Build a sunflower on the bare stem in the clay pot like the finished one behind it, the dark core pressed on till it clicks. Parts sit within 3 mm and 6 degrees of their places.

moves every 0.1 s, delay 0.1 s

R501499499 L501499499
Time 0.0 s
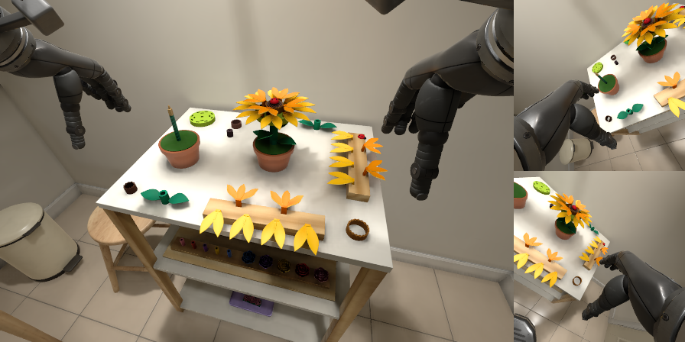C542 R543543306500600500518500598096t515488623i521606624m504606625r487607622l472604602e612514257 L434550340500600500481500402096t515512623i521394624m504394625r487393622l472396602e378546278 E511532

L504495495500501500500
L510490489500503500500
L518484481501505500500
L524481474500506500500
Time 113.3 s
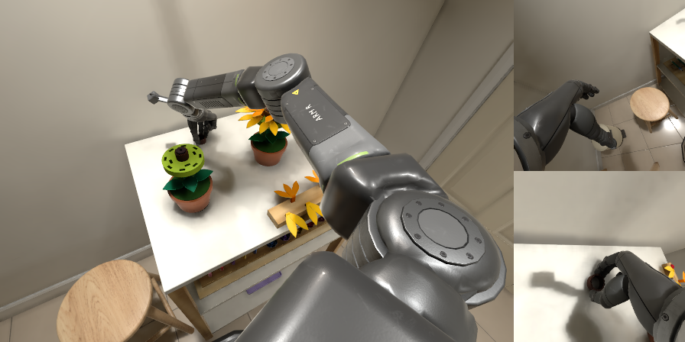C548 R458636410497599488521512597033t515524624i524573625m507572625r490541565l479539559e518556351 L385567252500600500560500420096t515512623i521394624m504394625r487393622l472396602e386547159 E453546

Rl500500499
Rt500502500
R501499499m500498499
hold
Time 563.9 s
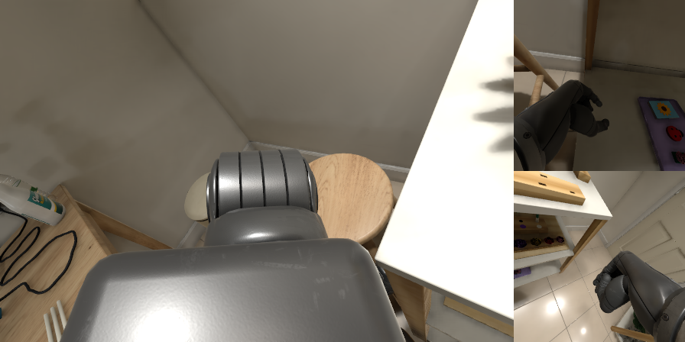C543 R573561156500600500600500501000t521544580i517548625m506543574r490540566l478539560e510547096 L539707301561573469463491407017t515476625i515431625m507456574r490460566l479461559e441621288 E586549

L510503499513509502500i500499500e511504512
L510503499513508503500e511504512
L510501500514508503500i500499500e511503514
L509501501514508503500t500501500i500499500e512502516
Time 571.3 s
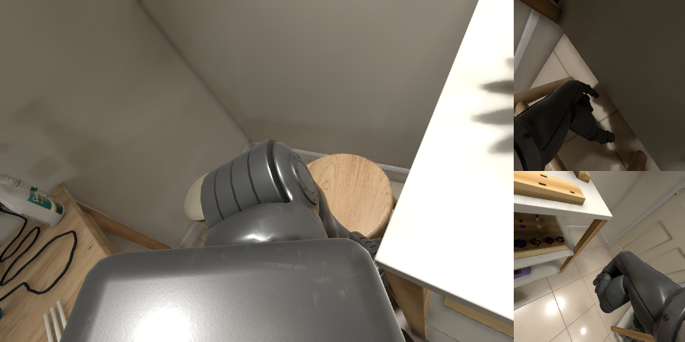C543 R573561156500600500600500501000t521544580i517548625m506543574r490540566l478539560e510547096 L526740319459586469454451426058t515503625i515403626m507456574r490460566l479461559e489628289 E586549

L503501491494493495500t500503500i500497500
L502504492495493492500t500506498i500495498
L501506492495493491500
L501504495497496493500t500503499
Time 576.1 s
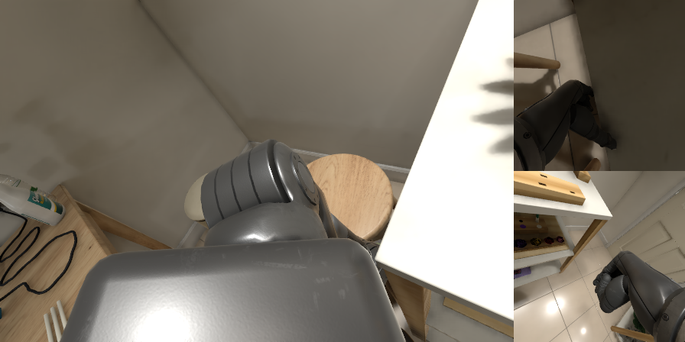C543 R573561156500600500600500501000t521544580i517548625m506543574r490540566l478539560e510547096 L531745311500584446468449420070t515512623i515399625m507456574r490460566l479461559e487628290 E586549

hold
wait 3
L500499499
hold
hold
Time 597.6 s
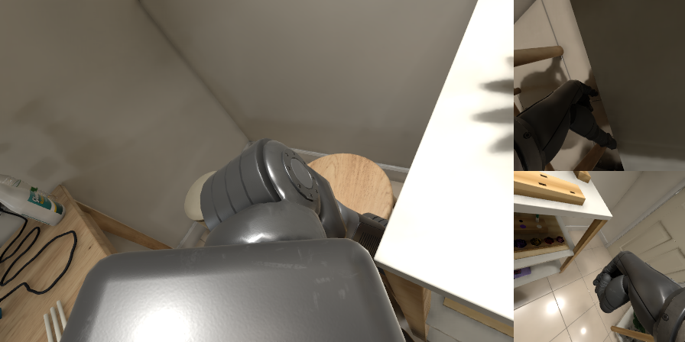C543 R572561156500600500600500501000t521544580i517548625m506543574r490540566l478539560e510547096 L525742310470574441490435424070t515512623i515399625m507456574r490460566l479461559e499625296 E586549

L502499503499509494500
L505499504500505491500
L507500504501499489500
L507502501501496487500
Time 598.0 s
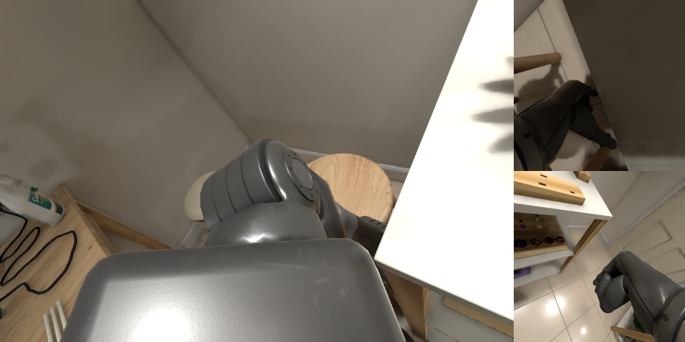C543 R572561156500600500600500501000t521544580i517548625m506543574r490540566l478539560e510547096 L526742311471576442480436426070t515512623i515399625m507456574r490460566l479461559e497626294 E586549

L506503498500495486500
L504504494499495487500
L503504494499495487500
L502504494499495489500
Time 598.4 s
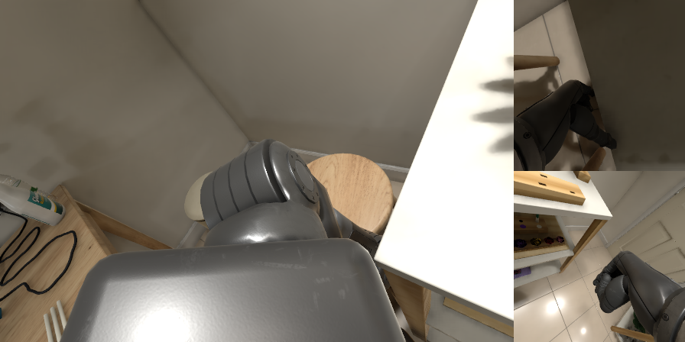C543 R572561156500600500600500501000t521544580i517548625m506543574r490540566l478539560e510547096 L530744310488580441474441424070t515512623i515399625m507456574r490460566l479461559e492627291 E586549

L500503495499494490500
L500501497499496494500
hold
hold
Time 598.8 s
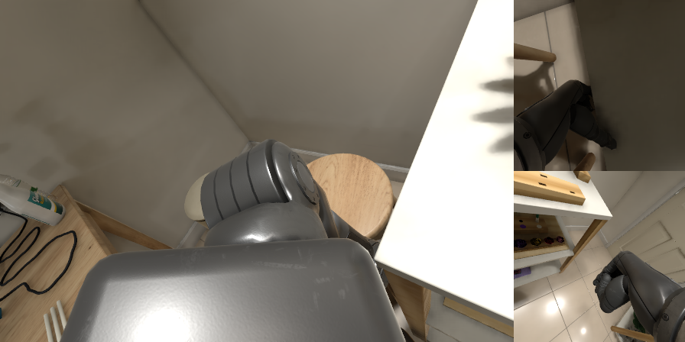C543 R572561156500600500600500501000t521544580i517548625m506543574r490540566l478539560e510547096 L530745308503580440471443423070t515512623i515399625m507456574r490460566l479461559e489628290 E586549

hold
hold
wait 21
L500499498499498498500
L500499497498497497500
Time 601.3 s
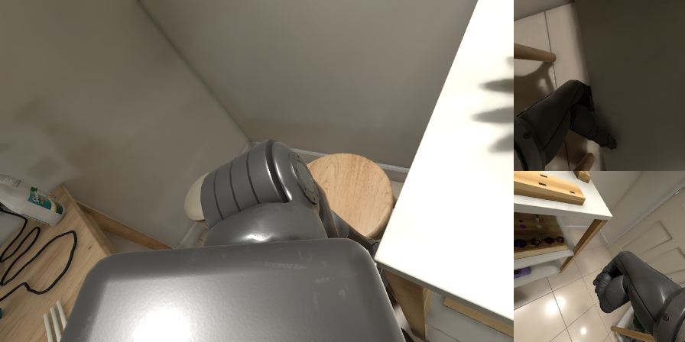C543 R572561156500600500600500501000t521544580i517548625m506543574r490540566l478539560e510547096 L531745308503580440471443423070t515512623i515399625m507456574r490460566l479461559e489628290 E586549

L498499495
L497499494
L496499493499500500500i500495498
L496499494498500500500i501494498
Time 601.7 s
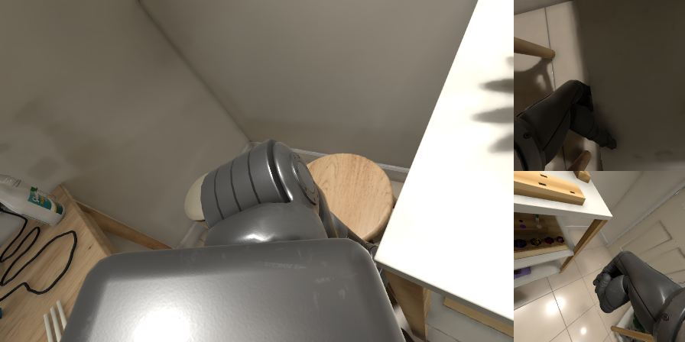C543 R572561156500600500600500501000t521544580i517548625m506543574r490540566l478539560e510547096 L530745306507579439472443423070t515512623i515399625m507456574r490460566l479461559e487628289 E586549

L497499496498501502500i501493498
L497499498499501504500i501494498
L497498501500501505500i500497499
L495498503500501504500i500501500
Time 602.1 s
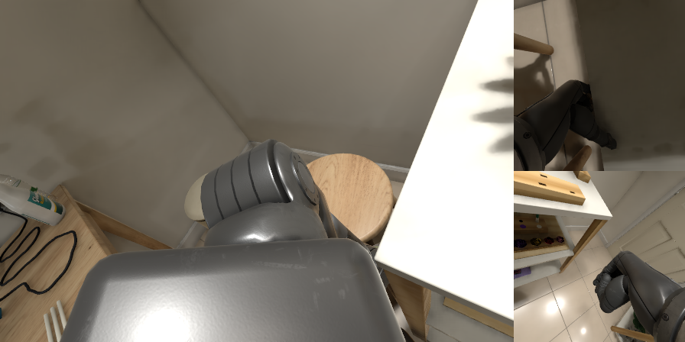C543 R573561156500600500600500501000t521544580i517548625m506543574r490540566l478539560e510547096 L529745305504578437473440424073t515512623i516392623m507456574r490460566l479461559e487628288 E586549

L494499503501502505500
L493499503501502506500
L494499502501502506500
L493499502501502507500
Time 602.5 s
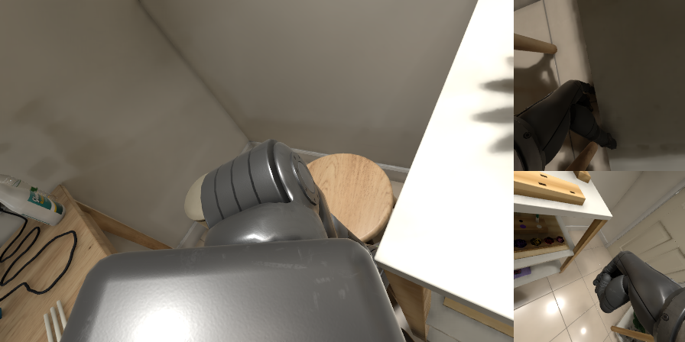C543 R573561156500600500600500501000t521544580i517548625m506543574r490540566l478539560e510547096 L526745306496578438476439424072t515512623i516394623m507456574r490460566l479461559e487628288 E586549

L492499501501503509500
L492498500501503510500
L491499498501503509500
L491499498501502507500
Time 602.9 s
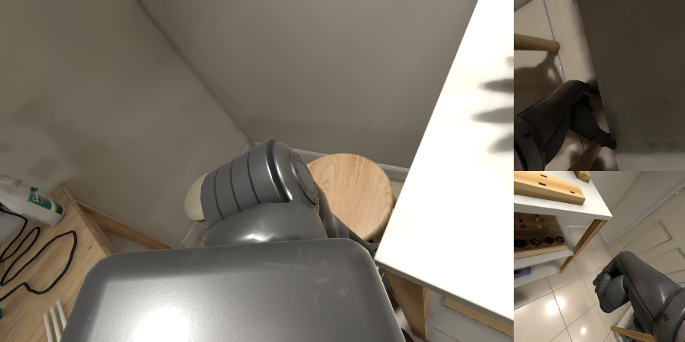C543 R573561156500600500600500501000t521544580i517548625m506543574r490540566l478539560e510547096 L522745306484578440481438424072t515512623i516394623m507456574r490460566l479461559e488628288 E586549

L493499498501501504500
hold
hold
hold
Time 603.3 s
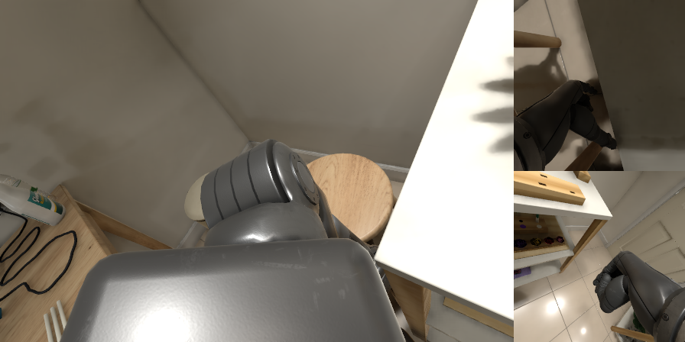C543 R572561156500600500600500501000t521544580i517548625m506543574r490540566l478539560e510547096 L520745306480578441483438424072t515512623i516394623m507456574r490460566l479461559e488628287 E586549

hold
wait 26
L503495501497493503500
L506492502494486505500
L508491503494482506500
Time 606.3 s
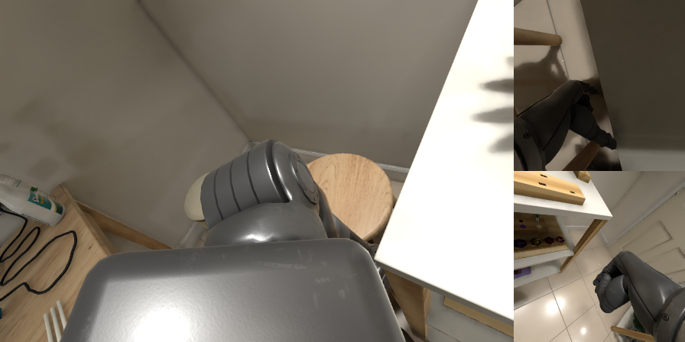C543 R572561156500600500600500501000t521544580i517548625m506543574r490540566l478539560e510547096 L521744306481576438489436424072t515512623i516394623m507456574r490460566l479461559e489628287 E586549

L507493502495481506500
L507494503497480506500
L506495503498480505500
L505496501498480505500
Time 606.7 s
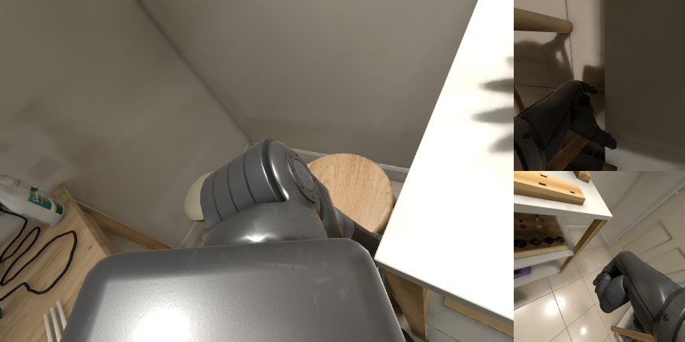C543 R572561156500600500600500501000t521544580i517548625m506543574r490540566l478539560e510547096 L524741307494571430515431429072t515512623i516394623m507456574r490460566l479461559e494627291 E586549

L506496502499481504500
L505497502500480504500
L504497503500480504500
L505497503500480504500
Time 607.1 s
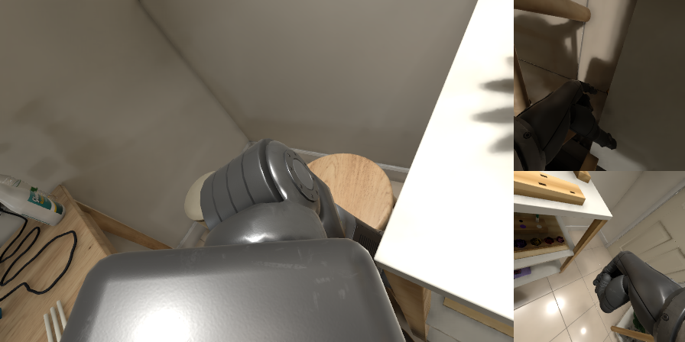C543 R572561156500600500600500501000t521544580i517548625m506543574r490540566l478539560e510547096 L527740307509571430538432437072t515512623i516394623m507456574r490460566l479461559e496626292 E586549

L504497504500480503500
L503498503500480503500
L502498504500480503500
L503498504500480503500
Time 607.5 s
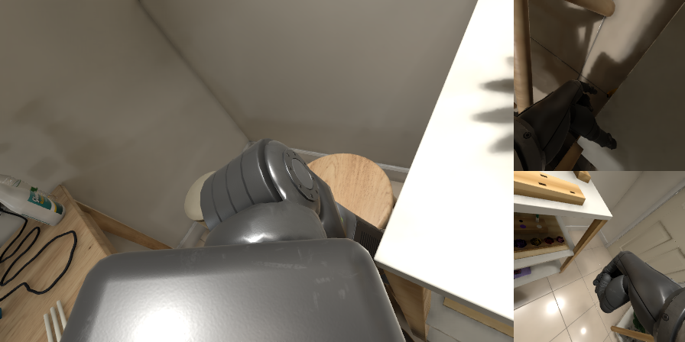C543 R572561156500600500600500501000t521544580i517548625m506543574r490540566l478539560e510547096 L529739309525572435558435451072t515512623i516394623m507456574r490460566l479461559e497626292 E586549

L502498505500480503500
L502498505500480503500
L502498505500481503500
L501498503500488502500
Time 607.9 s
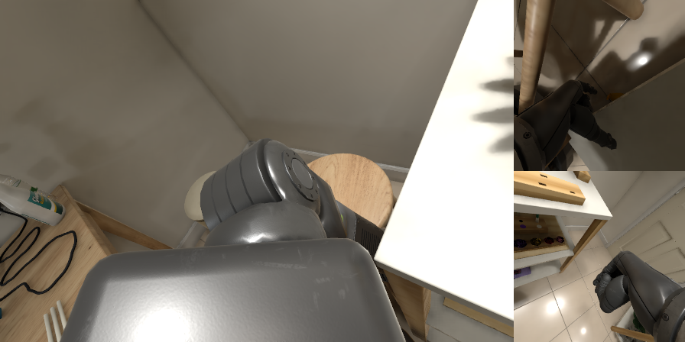C543 R572561156500600500600500501000t521544580i517548625m506543574r490540566l478539560e510547096 L531739311539573444572438469072t515512623i516394623m507456574r490460566l479461559e498626292 E586549

hold
L500499500500499500500
hold
hold
hold
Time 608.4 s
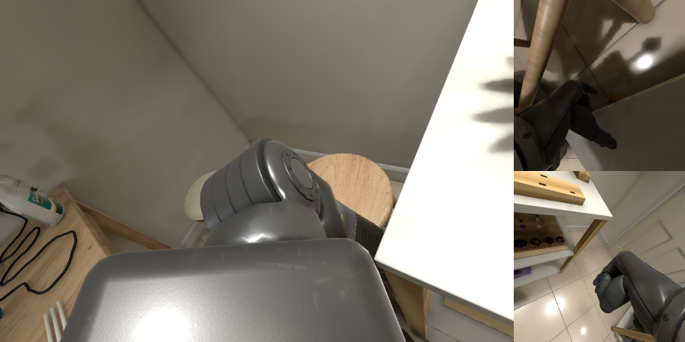C543 R573561156500600500600500501000t521544580i517548625m506543574r490540566l478539560e510547096 L531739312543574448575439475072t515512623i516394623m507456574r490460566l479461559e498626292 E586549

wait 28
L500499498500508500500
L500500497500516500500
L500500497499520499500
L499500498499520499500
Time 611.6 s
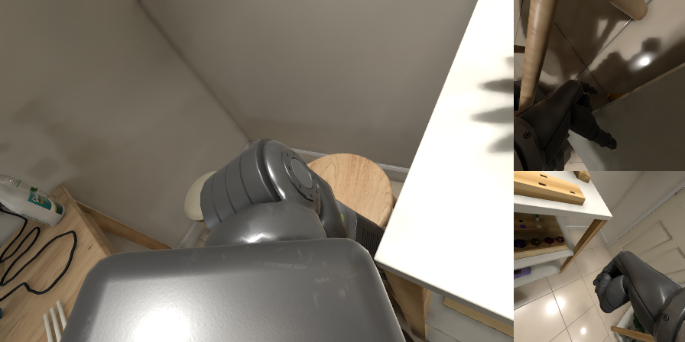C543 R573561156500600500600500501000t521544580i517548625m506543574r490540566l478539560e510547096 L531739311537574443572439467072t515512623i516394623m507456574r490460566l479461559e498626293 E586549

L498500497499520499500
L498500497498520498500
L499499497497520498500
L499498498498520497500
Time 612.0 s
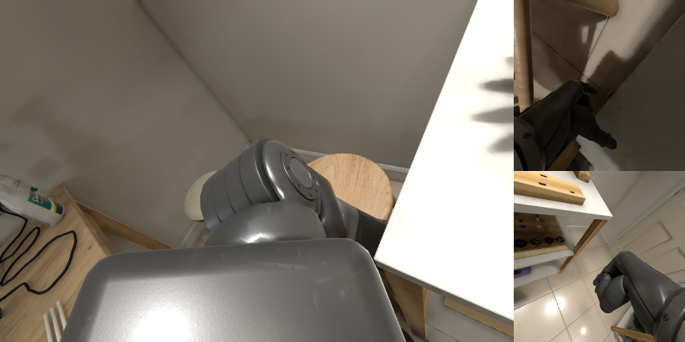C543 R572561156500600500600500501000t521544580i517548625m506543574r490540566l478539560e510547096 L530739309521572434559437450072t515512623i516394623m507456574r490460566l479461559e500625296 E586549

L499498498498519497500
L497499498498519497500
L499499500498519496500
L498499500498519496500
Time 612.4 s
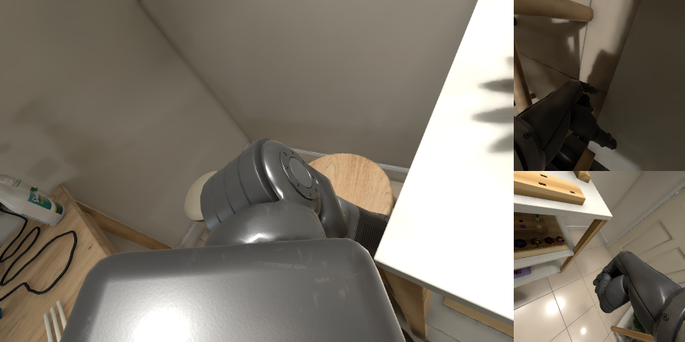C543 R572561156500600500600500501000t521544580i517548625m506543574r490540566l478539560e510547096 L529739308504569428541433438072t515512623i516394623m507456574r490460566l479461559e501624298 E586549

L498499500499519495500
L498499500499520495500
L498500500499520495500
L500499501500518495500
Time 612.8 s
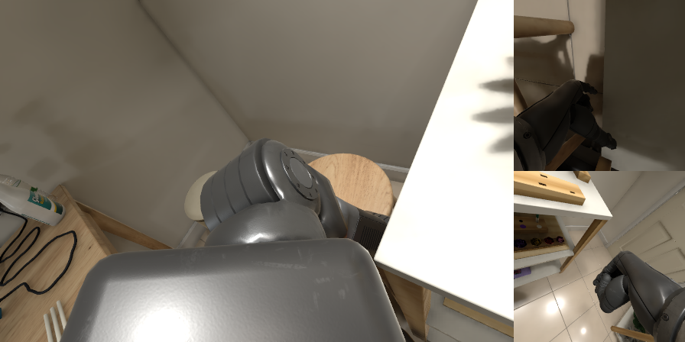C543 R572561156500600500600500501000t521544580i517548625m506543574r490540566l478539560e510547096 L527739308488568428518430431072t515512623i516394623m507456574r490460566l479461559e500625297 E586549

L499499500500511496500
hold
hold
hold
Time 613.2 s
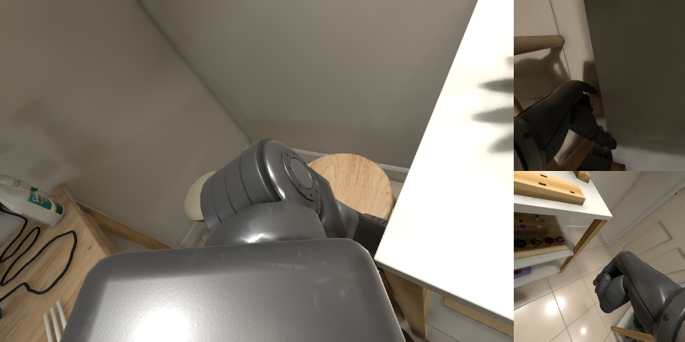C543 R572561156500600500600500501000t521544580i517548625m506543574r490540566l478539560e510547096 L527739309479569430503429429072t515512623i516394623m507456574r490460566l479461559e499625296 E586549

hold
hold
L499500500501507497500
L499501500501513494500
L498501500502516493500
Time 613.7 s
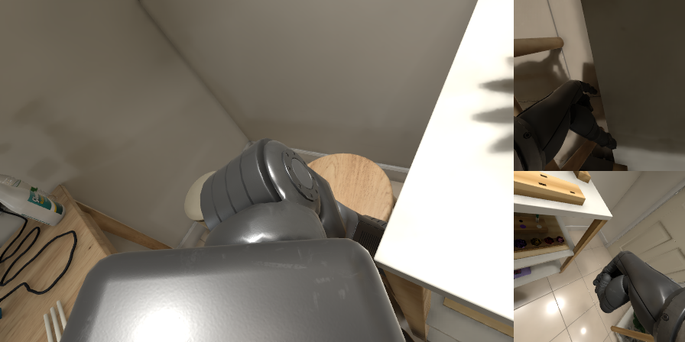C543 R572561156500600500600500501000t521544580i517548625m506543574r490540566l478539560e510547096 L526739309477570432497430429072t515512623i516394623m507456574r490460566l479461559e498625295 E586549

L499500502502516492500
L500502500502511490500
L501504498501505487500
L502506495501497485500
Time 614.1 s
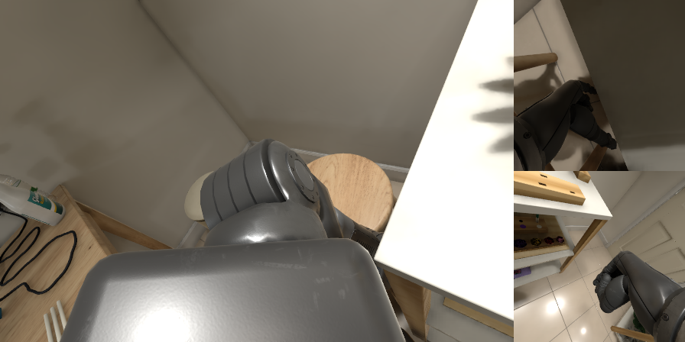C543 R572561156500600500600500501000t521544580i517548625m506543574r490540566l478539560e510547096 L526741309474575439475433430072t515512623i516394623m507456574r490460566l479461559e494627292 E586549

L502506494500492485500
L502505492499491486500
L501504494499493488500
L500503496500496493500
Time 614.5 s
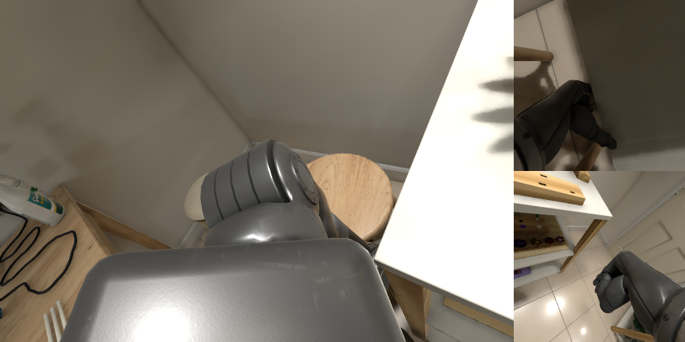C543 R572561156500600500600500501000t521544580i517548625m506543574r490540566l478539560e510547096 L528743306495578437469439427072t515512623i516394623m507456574r490460566l479461559e488628288 E586549

L500501498500498497500
hold
L500499500
hold
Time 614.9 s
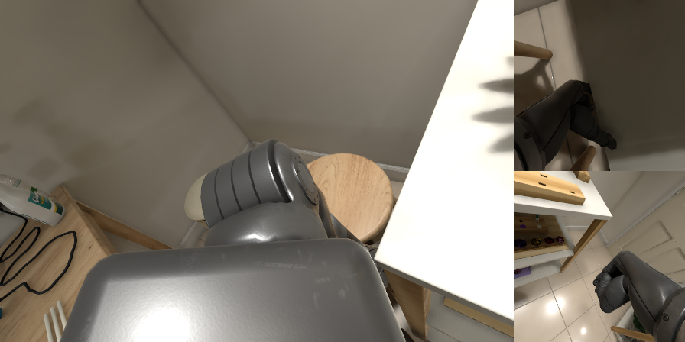C543 R573561156500600500600500501000t521544580i517548625m506543574r490540566l478539560e510547096 L528744306500578437468440426072t515512623i516394623m507456574r490460566l479461559e487628287 E586549

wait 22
L499500497499499499500
L498500495498499499500
L497500494497499500500
L497499495
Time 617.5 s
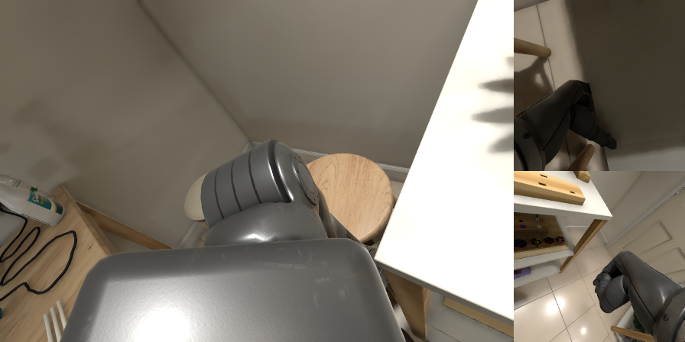C543 R573561156500600500600500501000t521544580i517548625m506543574r490540566l478539560e510547096 L528744304501577436468439427072t515512623i516394623m507456574r490460566l479461559e486628287 E586549

L497499496498499501500e496500502
L496498495498500501500e495500503
L495498497498501502500e497500502
L495498496498502503500e499500499
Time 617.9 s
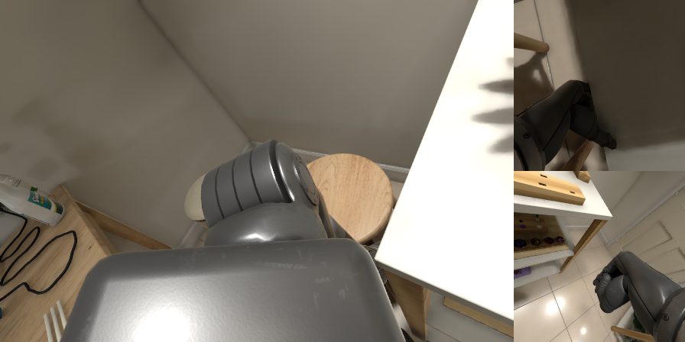C543 R573561156500600500600500501000t521544580i517548625m506543574r490540566l478539560e510547096 L527744302500575434469437429073t515512623i516394623m507456574r490460566l479461559e485629288 E586549

L495499497499502504500
L495499498500502505500
L494498499500502505500
L494498499500502505500
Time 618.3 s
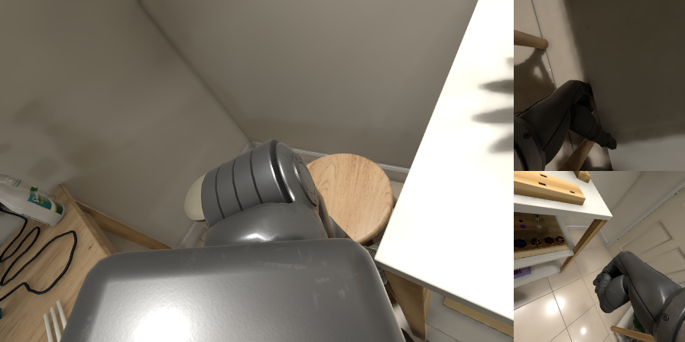C543 R573561156500600500600500501000t521544580i517548625m506543574r490540566l478539560e510547096 L524744301494574433472434430073t515512623i516394623m507456574r490460566l479461559e484629287 E586549

L493499499501502505500e496500502
L493499499501502506500e495500503
L492499500501503506500
L493499500501503506500
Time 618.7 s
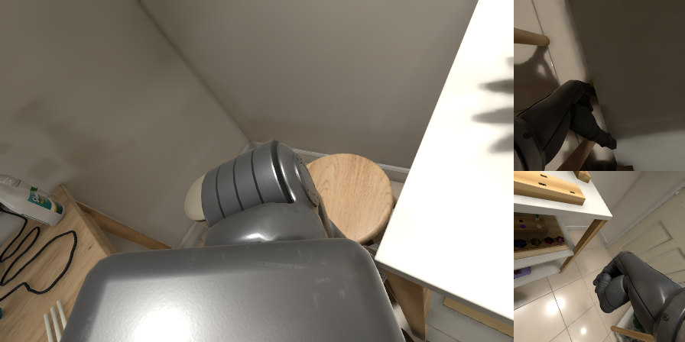C543 R573561156500600500600500501000t521544580i517548625m506543574r490540566l478539560e510547096 L521743301486574434475433430073t515512623i516394623m507456574r490460566l479461559e483629287 E586549

hold
L499499500
hold
hold
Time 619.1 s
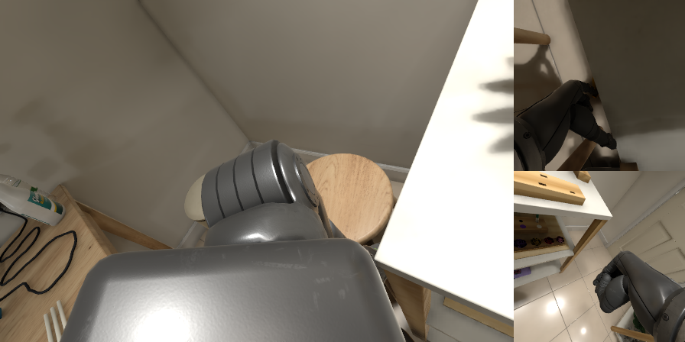C543 R573561156500600500600500501000t521544580i517548625m506543574r490540566l478539560e510547096 L520743301482574435476433430073t515512623i516394623m507456574r490460566l479461559e483629287 E586549

L500499500501500500500
hold
L500499500500500500500
hold
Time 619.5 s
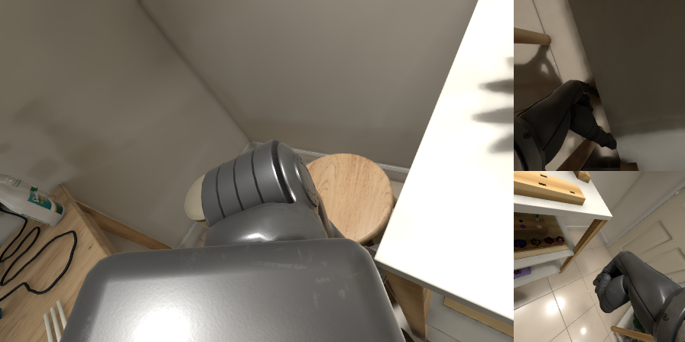C543 R573561156500600500600500501000t521544580i517548625m506543574r490540566l478539560e510547096 L519743301482574436476433429073t515512623i516394623m507456574r490460566l479461559e483629287 E586549

hold
hold
hold
hold
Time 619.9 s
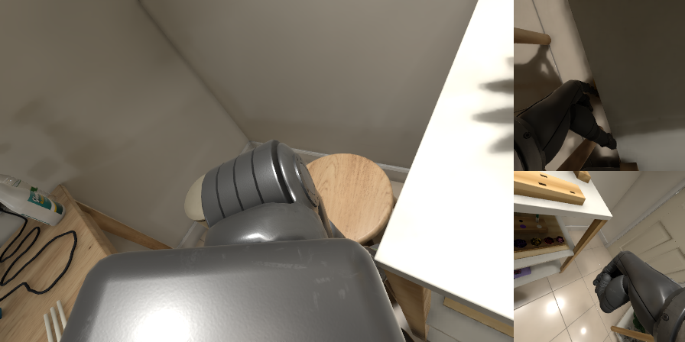C543 R573561156500600500600500501000t521544580i517548625m506543574r490540566l478539560e510547096 L520743301482574435476433430073t515512623i516394623m507456574r490460566l479461559e483629287 E586549

hold
hold
hold
hold
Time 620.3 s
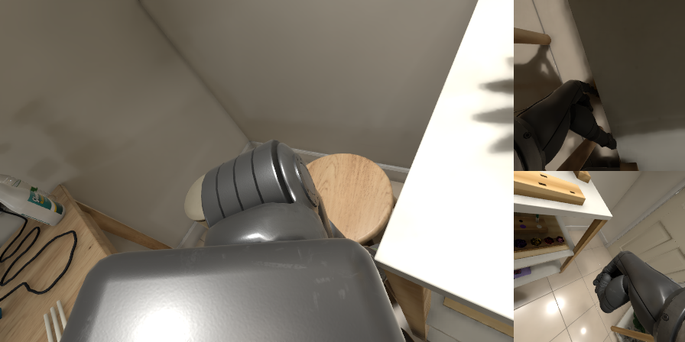C543 R573561156500600500600500501000t521544580i517548625m506543574r490540566l478539560e510547096 L520743301482574435476433430073t515512623i516394623m507456574r490460566l479461559e483629287 E586549

hold
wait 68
L502500499501498498500
L504501498502496497500
L505502496502494496500e495500498
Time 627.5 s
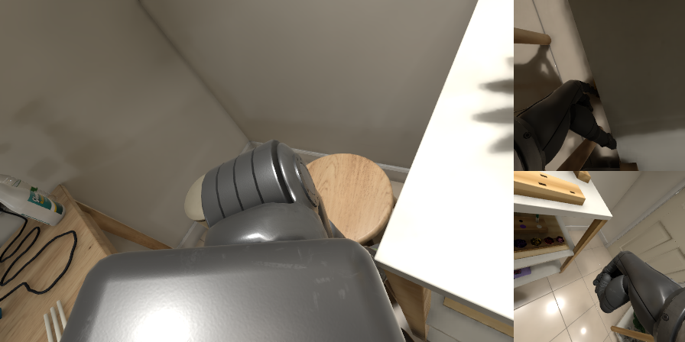C543 R573561156500600500600500501000t521544580i517548625m506543574r490540566l478539560e510547096 L520743301483575436476434429073t515512623i516394623m507456574r490460566l479461559e483629287 E586549

L505501495501493495500t500497501i499504502e494500499
L500500495500495497500t500499500i499501501e493500499
L497500495500498500500e494500499
L494500497499503503500e495501504
